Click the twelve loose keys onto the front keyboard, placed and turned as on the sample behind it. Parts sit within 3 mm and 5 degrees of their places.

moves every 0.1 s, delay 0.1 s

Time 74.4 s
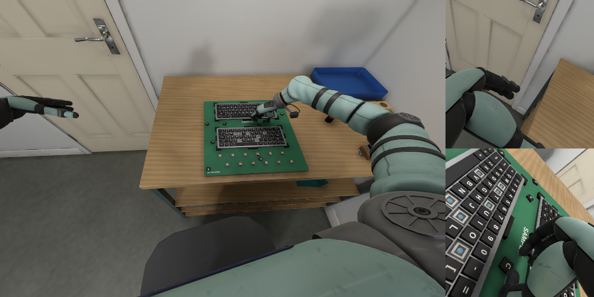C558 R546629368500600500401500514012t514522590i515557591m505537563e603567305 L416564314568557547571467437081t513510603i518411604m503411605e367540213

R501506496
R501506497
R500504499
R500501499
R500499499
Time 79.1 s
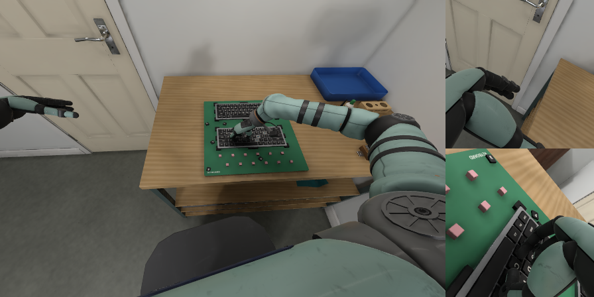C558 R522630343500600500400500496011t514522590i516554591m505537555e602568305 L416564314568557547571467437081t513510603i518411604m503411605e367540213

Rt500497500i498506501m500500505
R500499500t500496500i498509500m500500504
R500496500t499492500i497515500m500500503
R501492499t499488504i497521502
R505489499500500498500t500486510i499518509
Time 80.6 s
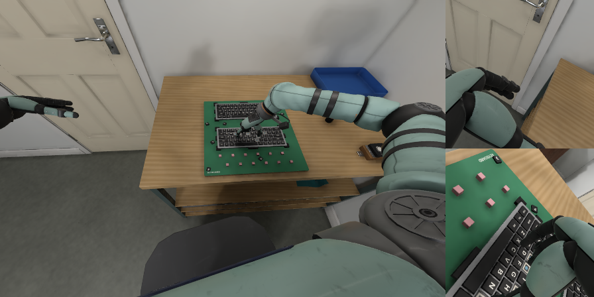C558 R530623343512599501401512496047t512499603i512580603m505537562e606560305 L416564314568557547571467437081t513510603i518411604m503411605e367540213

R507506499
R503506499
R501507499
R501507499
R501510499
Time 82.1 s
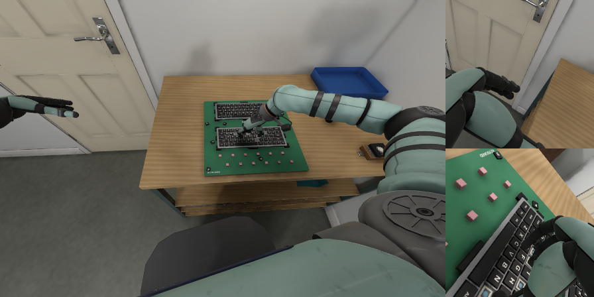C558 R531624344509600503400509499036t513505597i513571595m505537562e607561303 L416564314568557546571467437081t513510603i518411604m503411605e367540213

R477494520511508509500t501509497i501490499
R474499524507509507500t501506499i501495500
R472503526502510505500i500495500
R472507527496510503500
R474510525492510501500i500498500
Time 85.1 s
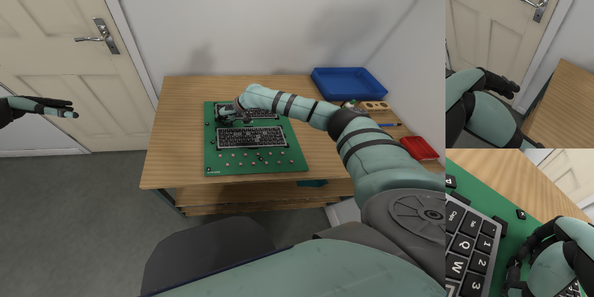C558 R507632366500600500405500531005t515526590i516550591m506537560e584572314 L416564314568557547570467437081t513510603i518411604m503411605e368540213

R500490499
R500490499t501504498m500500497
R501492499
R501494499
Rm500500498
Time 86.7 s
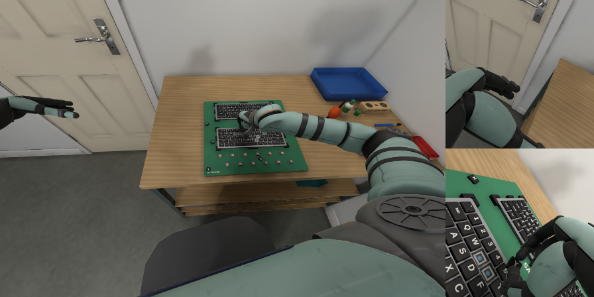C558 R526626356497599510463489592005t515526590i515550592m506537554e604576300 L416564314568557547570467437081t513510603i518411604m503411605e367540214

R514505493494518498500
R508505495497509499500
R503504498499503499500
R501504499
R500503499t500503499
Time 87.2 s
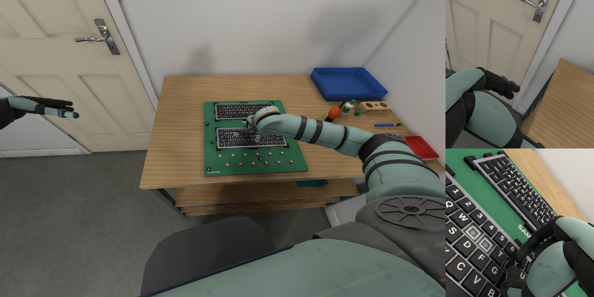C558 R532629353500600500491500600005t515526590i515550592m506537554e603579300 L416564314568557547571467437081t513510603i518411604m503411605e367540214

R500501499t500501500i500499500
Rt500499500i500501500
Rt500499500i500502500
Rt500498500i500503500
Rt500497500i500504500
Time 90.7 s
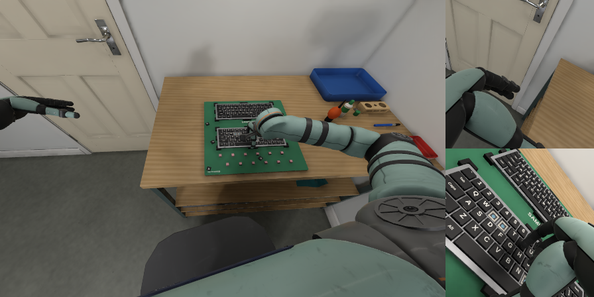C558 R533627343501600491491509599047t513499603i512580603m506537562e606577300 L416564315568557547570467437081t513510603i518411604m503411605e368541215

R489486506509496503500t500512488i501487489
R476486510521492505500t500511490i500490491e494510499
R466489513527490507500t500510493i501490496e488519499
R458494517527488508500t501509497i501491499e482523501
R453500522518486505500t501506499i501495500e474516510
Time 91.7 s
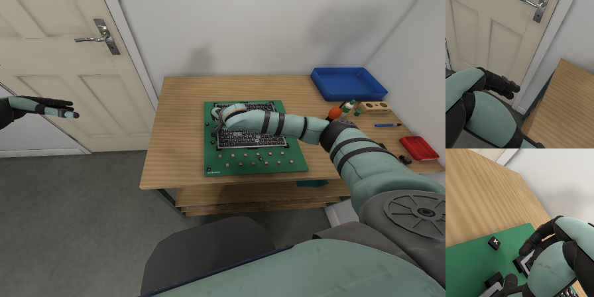C558 R493628364496599510451489587017t514518590i514557592m506537562e576578314 L416564314568557547571467437081t513510603i518411604m503411605e368540213

R482504509489494495500t500502499i500497499
R495499502496498499500t500501500i500499500
Rt500501500i500499500
Ri500501500
Rt500501500i500501500
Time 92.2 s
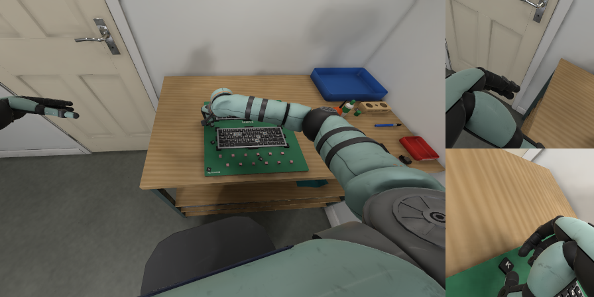C558 R488629366500600500447500584013t514521590i514556591m506537562e569575318 L416564314568557547571467437081t513510603i518411604m503411605e368540213

hold
R500501499500502500500
R499503498500506500500
R499505497501506500500
R500506498501503500500
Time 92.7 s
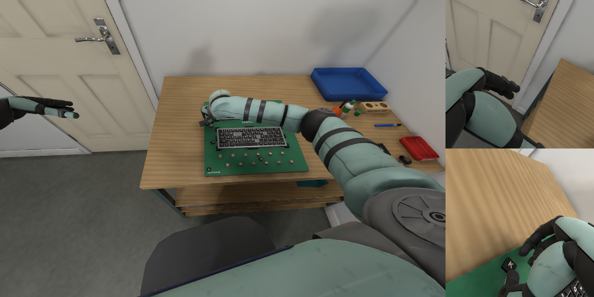C558 R487630366500600500451500587013t514521590i514557591m506537562e568576317 L416564314568557547570467437081t513510603i518411604m503411605e368540213

R501505498
R501502499
hold
hold
Rt501505500i501495500
hold
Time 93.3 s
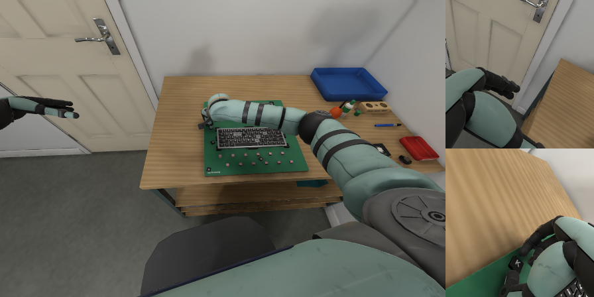C558 R487633365500600500452500588013t514521590i514557591m506537562e567578317 L416564314568557547570467437081t513510603i518411604m503411605e368540213

hold
Ri500495500
Ri500496500
Rt500502500i500495500
Rt500499499i500499499
Rt500502498i501498498m500500498
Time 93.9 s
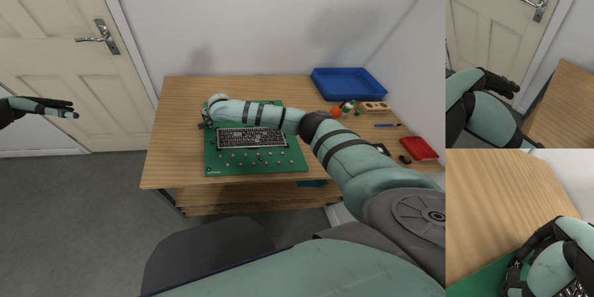C558 R487632365500600500452500588005t515526591i515550592m506537562e567578317 L416564314568557547570467437081t513510603i518411604m503411605e368540213

R501498499m500500497
R501496499t500504499i500497499
R501493499m500500497
R501491499i500496499m500500497
R501490499
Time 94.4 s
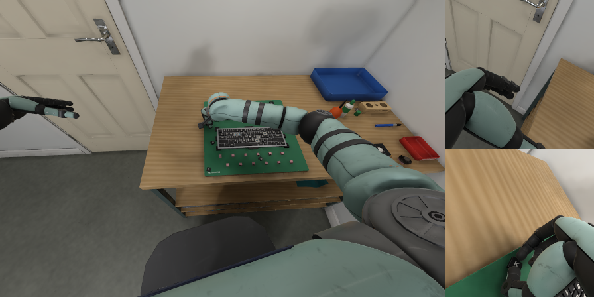C558 R487631365500600500453500588005t515526590i515550591m506537559e567577317 L416564314568557547570467437081t513510603i518411604m503411605e368540213

R501490499t501504499m500500497
R501493500
R501496500
hold
hold
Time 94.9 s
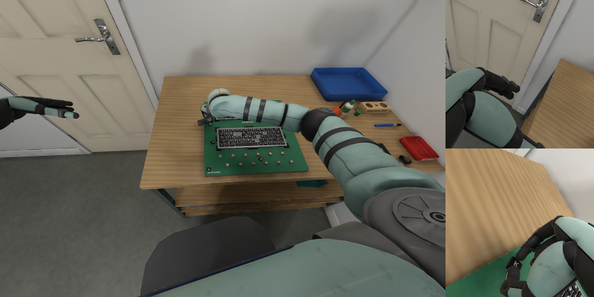C558 R487628365500600500452500588005t515526591i515550592m506537555e568576317 L416564314568557547571467437081t513510603i518411604m503411605e368540213

R514496495504503503500
R530495489510506506500
R542495485516508509500
R549494483520510510500e554516471
R553495481517511508500e551511467
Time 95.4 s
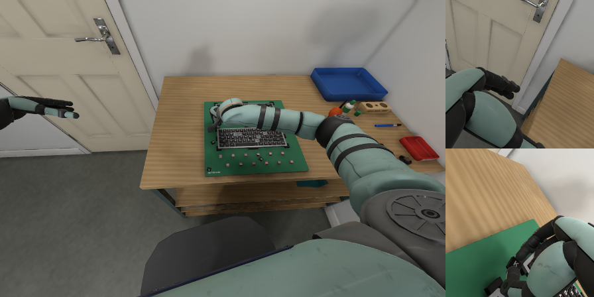C558 R498626362493599515460484590005t515526591i515550592m506537555e582579312 L416564314568557546570467437081t513510603i518411604m503411605e368540213

R555498481509511505500e546504468
R555500483497512500500e538490478
R553503485485512495500
R548505488480510493500
R542505490480509494500
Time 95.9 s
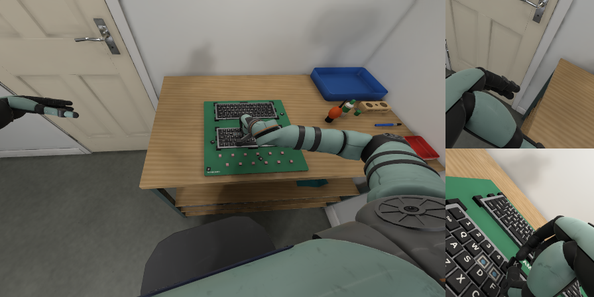C558 R527626354493597522481477595005t515526591i515550592m506537555e605577299 L416564314568557547570467437081t513510603i518411604m503411605e367540214

R532503491485507497500
R523502494491505498500
R512503496
R504504498
R501504499
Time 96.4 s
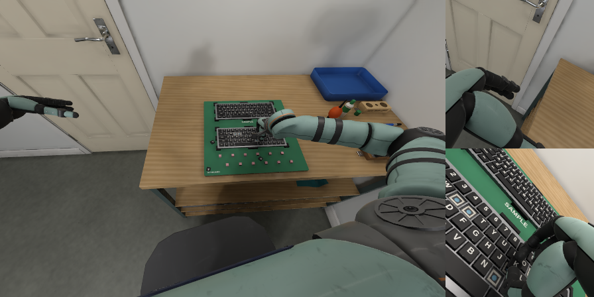C558 R543629349500600500491500600005t515526591i515550592m506537555e612569296 L416564314568557547571467437081t513510603i518411604m503411605e367540214

R500503500t500503499m500501499
R500502499t500501500i500499500m500500499
Rt500499500i500501500m500499500
R500499499i500502500m500499501
Rt500497500i500503500
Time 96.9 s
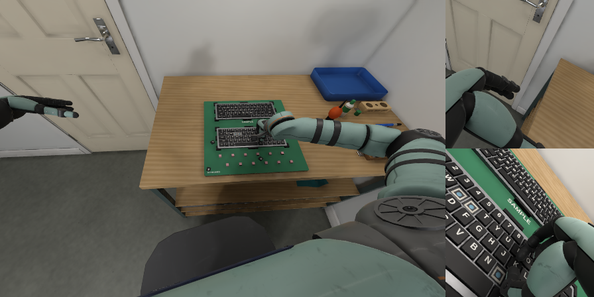C558 R543630349500600500491500600005t515526591i515550592m506537554e612570296 L416564314568557547571467437081t513510603i518411604m503411605e367540214

Rt500496500i500503500
Rt500493501i499508500m500500501
Rt499494500i499508500m500500504
Rt499495500i499508500m500500505
Ri499503501m500500505
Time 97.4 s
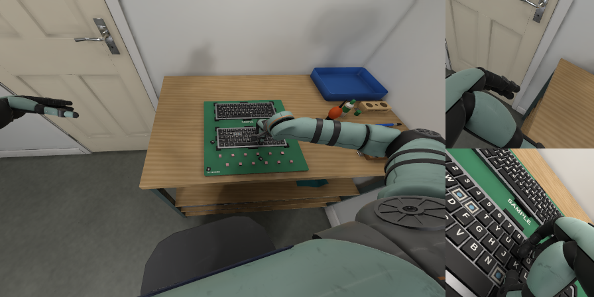C558 R543630349500600500491500600015t515519591i514558591m506536557e612570296 L416564314568557547571467437081t513510603i518411604m503411605e367540214

Rt499495500i499505501
R501496499t497492500i498511500m500501502
R501492498t499488505i498519503
R501489495498501500500t499486510i499519509
R501488491496501500500t500487512i500510511
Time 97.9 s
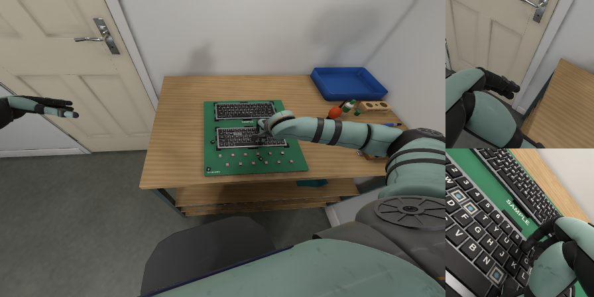C558 R543629349500600500491500600029t512511592i513569592m506537562e612569296 L416564314568557547571467437081t513510603i518411604m503411605e367540213

R502487487495500500500t500493507i501504508
R502487485494500499500
R502490486494500499500t500499500
R502494489495500500500t500499500
R501497494497500500500
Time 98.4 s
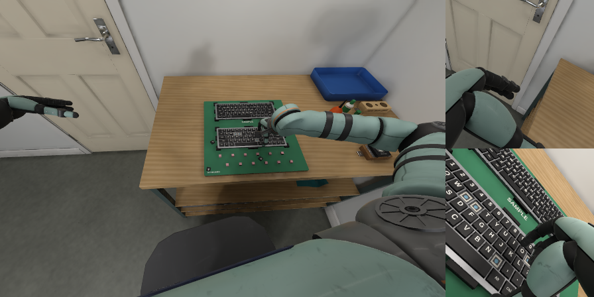C558 R544623342501599490492510599047t513499602i513580603m506537562e614563296 L416564314568557547571467437081t513510603i518411604m503411605e367540214

hold
hold
R500502494
R500505490
R501506492
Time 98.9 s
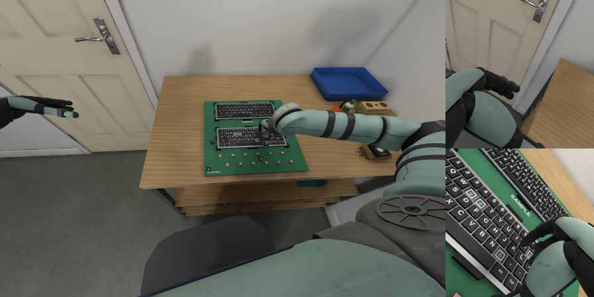C558 R544623340501599488492512599047t513499602i513580603m506537562e614563295 L416564314568557547571467437081t513510603i518411604m503411605e367540213

R501507497
R500507499
R500508499
R501511499
R501513499
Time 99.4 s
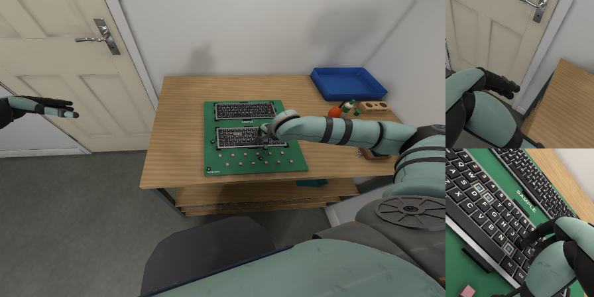C558 R543626339501599490492510599047t513499602i512580603m506537562e614565295 L416564314568557547571467437081t513510603i518411604m503411605e368540214

Ri501500501
R502512499
hold
hold
R502500499t500502498i502497498
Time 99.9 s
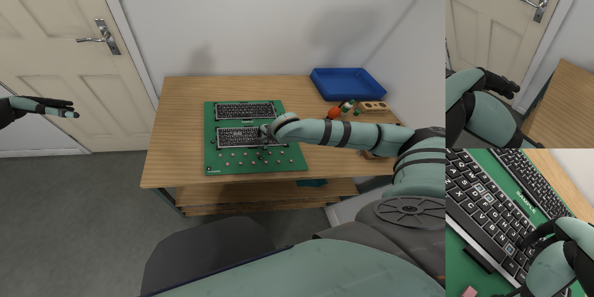C558 R543627340501600492492508599047t513499602i512579603m506537562e615567296 L416564315568557547570467437081t513510603i518411604m503411605e368540215

R502491498t500506493i501492490e500488504
R501488495497503500500t500512488i500487489
R501488489500506500500t500512490i500490491
R499491484502508500500t500511494i501490497
R499496482503510500500t501509498i501491499
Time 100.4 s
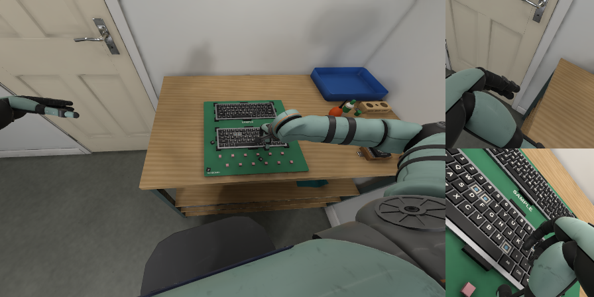C558 R544623336500599490497510599030t513509593i513568592m506537562e615563294 L416564314568557546571467437081t513510603i518411604m503411605e367540213

R499501481503511500500t501505499i501495500
R499504482504511499500i501496500
R500507482504511499500
R500509482503511499500i500498500
R499510484503509499500t500502500
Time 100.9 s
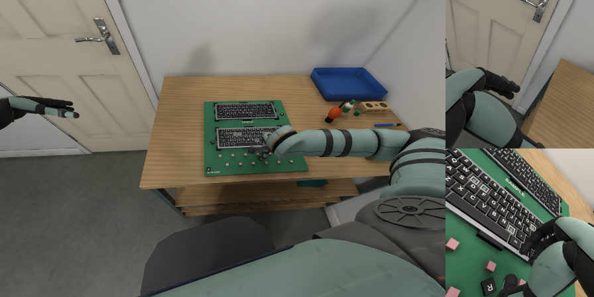C558 R543625327500600497517503598018t514517590i514559592m506537562e613569295 L416564314568557547571467437081t513510603i518411604m503411605e367540214

R499509488502507500500t500501500
R500505493501504500500t500502500i500497499m500500499
Ri500499500m500500501
R500500499i500499500
Rt500501500i500501500
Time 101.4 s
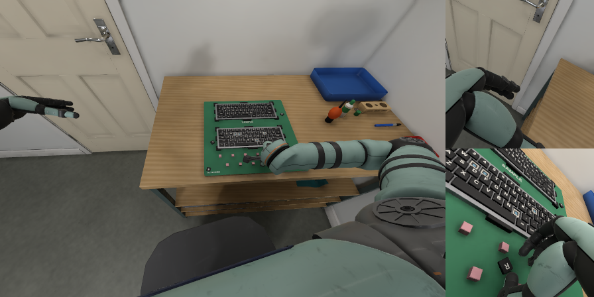C558 R543629322500600500528500596015t514519590i514557591m506537562e611576294 L416564314568557547571467437081t513510603i518411604m503411605e367540214

R500500499500501500500i500501500
R499502499500505500500
R497505500500509500500
R498506500500507500500
R500506500
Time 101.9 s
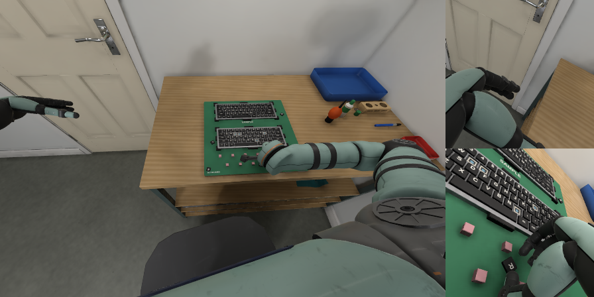C558 R542630322500600500535500594014t514520590i514558591m506537563e608579295 L416564314568557547571467437081t513510603i518411604m503411605e367540214

R500504499
hold
R501499499
Rt500503500i500497500
Rt501505500i501495500
hold
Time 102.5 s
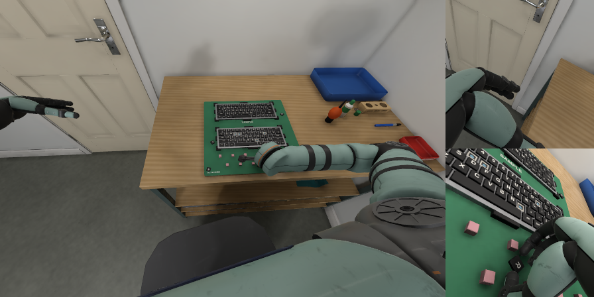C558 R542633322500600500537500593014t514521590i514558591m506537563e607581294 L416564314568557547571467437081t513510603i518411604m503411605e367540214

Ri501495500
Rt500502500i500495500
hold
Rt500498500i499500500
Rt500501499i500498499m500500498
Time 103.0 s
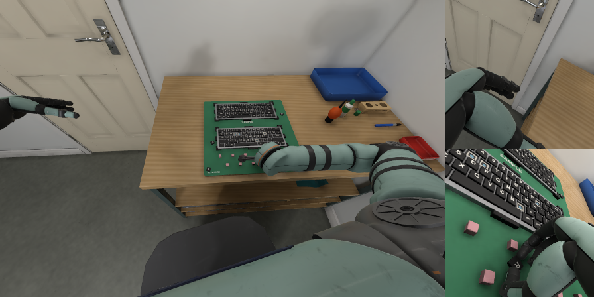C558 R542632322500600500537500593006t515525591i515551592m506537563e607581294 L416564314568557547571467437081t513510603i518411604m503411605e367540214

Rt500502498m500500497
R500496499t500504499i500496499
R500493499m500500497
R501492499i501496499m500500497
R501492499t501503499
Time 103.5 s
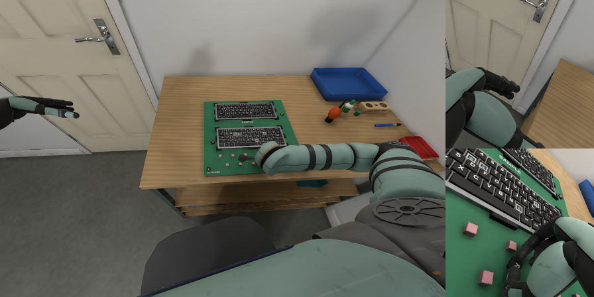C558 R542631322500600500537500593005t514526590i515550591m506537560e607580295 L416564314568557547571467437081t513510603i518411604m503411605e367540214

R500491500t501504498m500500497
R500491499
Ri500496498m500500497
hold
hold
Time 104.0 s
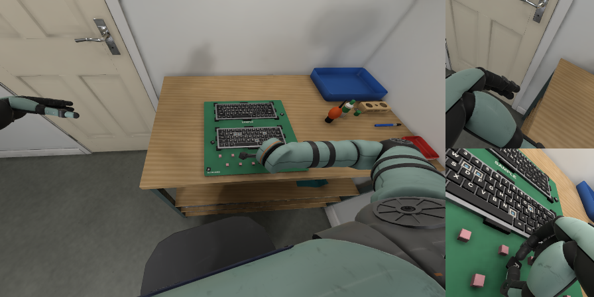C558 R542628322500600500537500593005t515526590i515549592m506537555e608579295 L416564314568557547571467437081t513510603i518411604m503411605e367540214

R497497505500490500500e503491502
R494495510500480500500e508483502
R492494513500473500500e511480499
R490494516500468500500e512477498
R488494519500463501500e511474499
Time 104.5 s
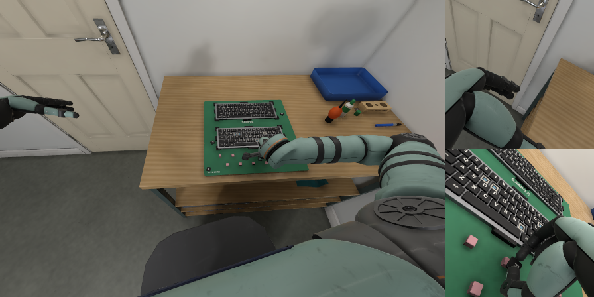C558 R539627326501600499511501599005t515526590i515549592m506537554e611573296 L416564314568557547571467437081t513510603i518411604m503411605e367540214

R487495520500459501500e509474500
R486497521500457501500e504477503
R485498522500456501500
R485499522500455501500
R486500522500456501500
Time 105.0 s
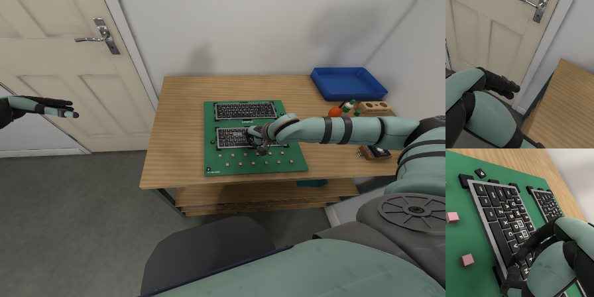C558 R532626337502600499438502578005t515526590i515549592m506537554e613560297 L416564314568557547571467437081t513510603i518411604m503411605e367540214

R487502522500460501500
R488502521500463501500
R489502517501467501500
R490502513501471501500
R493501508500478501500
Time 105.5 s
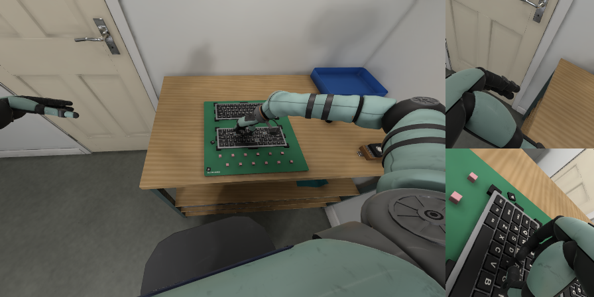C558 R524628350501600500401501511005t515526590i515549592m506537554e601561308 L416564314568557547571467437081t513510603i518411604m503411605e368540213

R495501505500485501500
R498502502500493500500
R500504500
R501504499
R501503499t500503499i501497499
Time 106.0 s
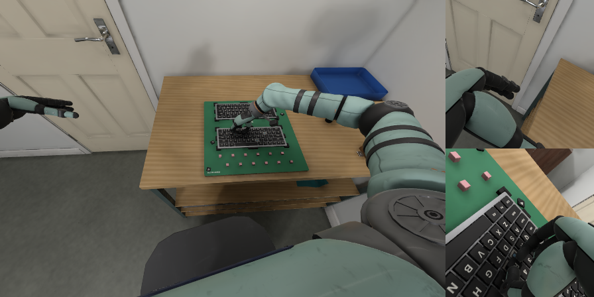C558 R522629352500600500400500492005t515526590i515549592m506537554e597564310 L416564314568557547571467437081t513510603i518411604m503411605e368540213

Rt500501500i500499500
Rt500499500i500501500
Rt500498500i500502500
Rt500497500i500503500
Rt500497500i500503500
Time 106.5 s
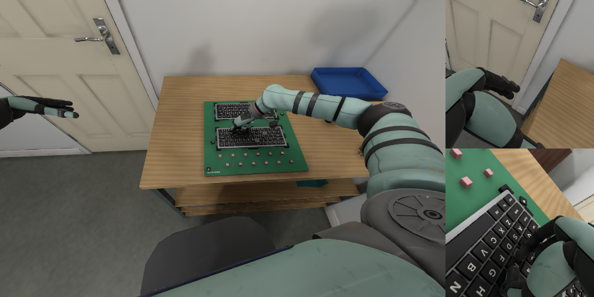C558 R522630352500600500400500492006t515525590i515550592m506537554e597565310 L416564314568557547571467437081t513510603i518411604m503411605e368540213

Rt499495500i499507500m500500501
Rm500499504
Ri499504500m500500505
Rt499500500m500500505
Rt499498500i499504500m499500504
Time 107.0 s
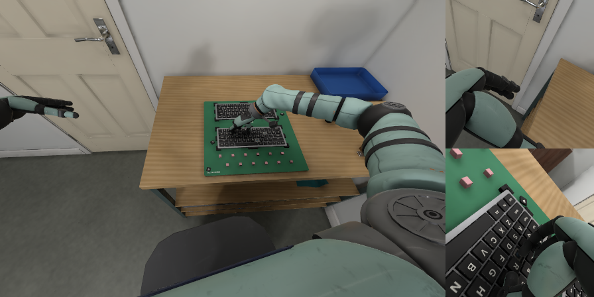C558 R522630352500600500400500492015t514519590i514557592m506536557e597564310 L416564314568557547571467437081t513510603i518411604m503411605e368540213

R500495499t499493500i499509499m499500503
R501492499t499488502i499514502
R505489499501499498500t499484509i499517509
R509487500501499496500t500486512i500514512m500500501
R512487500500500495500
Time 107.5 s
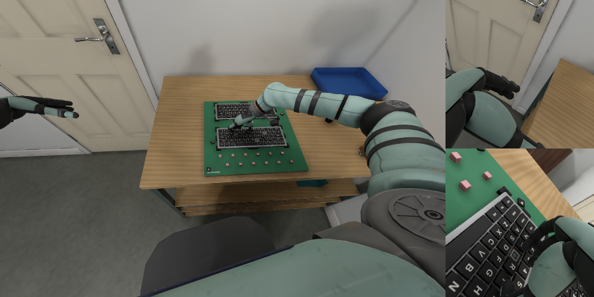C558 R524627352502600501400502491036t513506596i513574598m505537562e598561310 L416564314568557547571467437081t513510603i518411604m503411605e368540213

R515488500500500494500i500503503
R514491500500500494500t500498501
R511494501501500495500
R506496500
hold
